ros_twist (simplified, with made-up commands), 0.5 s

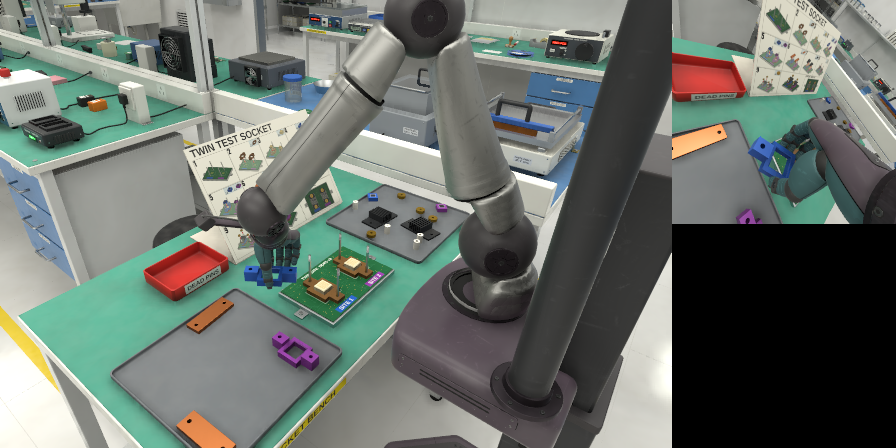R 435 135 126, 0 1 -100, 59 -81 0, 42, tips 15 17 124, 21 75 126, 4 75 125, -13 71 121, -28 70 109. Base. Camera -96 616 680, 52 -67 -53, -79 -62 1

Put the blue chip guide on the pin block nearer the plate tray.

twist: {linear: {x: -0.053, y: -0.170, z: -0.016}, angular: {x: 0.00, y: 0.00, z: -0.90}}
gripper: {position: 0.027}
thumb: {thumb_x: 0.000, thumb_y: -0.006, thumb_z: 0.002}
index: {index_x: -0.001, index_y: 0.002, index_z: 0.000}
middle: {middle_x: 0.000, middle_y: 0.000, middle_z: 0.000}
ring: {ring_x: 0.000, ring_y: 0.000, ring_z: 0.000}
little: {little_x: 0.000, little_y: 0.000, little_z: 0.000}
cmd_vel: {linear: {x: 0.000, y: 0.000}, angular: {z: 0.000}}
